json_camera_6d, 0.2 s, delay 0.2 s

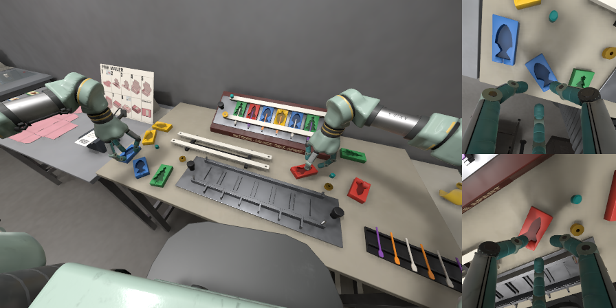R 314 35 595, 0 69 72, 21 71 -68, 42, tips 0 -29 146, 25 14 146, -25 15 147. L -401 -9 594, 0 69 73, 89 -34 32, 42, tips 0 29 146, 25 -15 147, -25 -14 146. Base. Camera 537, 0 -68 -73
{"right": {"position": [0.314, 0.035, 0.595], "rotation": [0.978, -0.150, 0.144, 0.208, 0.706, -0.677], "gripper": 0.042, "thumb": [0.000, -0.029, 0.146], "index": [0.025, 0.014, 0.146], "middle": [-0.025, 0.015, 0.147]}, "left": {"position": [-0.401, -0.009, 0.594], "rotation": [-0.465, -0.643, 0.608, 0.885, -0.341, 0.316], "gripper": 0.042, "thumb": [0.000, 0.029, 0.146], "index": [0.025, -0.015, 0.147], "middle": [-0.025, -0.014, 0.146]}, "base": [0.000, 0.000, 0.000]}

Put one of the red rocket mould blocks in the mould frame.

{"right": {"position": [0.315, 0.043, 0.614], "rotation": [0.965, -0.190, 0.179, 0.261, 0.702, -0.662], "gripper": 0.042, "thumb": [0.000, -0.029, 0.147], "index": [0.026, 0.015, 0.146], "middle": [-0.025, 0.015, 0.146]}, "left": {"position": [-0.401, -0.008, 0.593], "rotation": [-0.477, -0.640, 0.603, 0.879, -0.346, 0.328], "gripper": 0.042, "thumb": [0.000, 0.028, 0.146], "index": [0.025, -0.015, 0.147], "middle": [-0.025, -0.014, 0.146]}, "base": [0.000, 0.000, 0.000]}
